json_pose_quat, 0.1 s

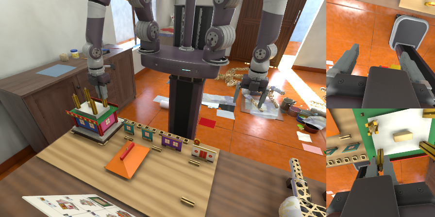R 370 -290 957, 1 0 -100, -1 -100 0, 15. L 165 375 983, 1 1 -100, 0 -100 -1, 94. Base. Camera 893 280 1384, -75 -33 -58, -41 91 1
{"right": {"position": [0.370, -0.290, 0.957], "rotation": [0.000, 1.000, -0.007, 0.003], "gripper": 0.015}, "left": {"position": [0.165, 0.375, 0.983], "rotation": [0.004, -1.000, 0.001, -0.004], "gripper": 0.094}, "base": [0.000, 0.000, 0.000]}

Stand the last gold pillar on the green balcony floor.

{"right": {"position": [0.369, -0.290, 0.956], "rotation": [0.001, 1.000, -0.007, 0.003], "gripper": 0.032}, "left": {"rotation": [0.003, -1.000, 0.001, -0.004]}}
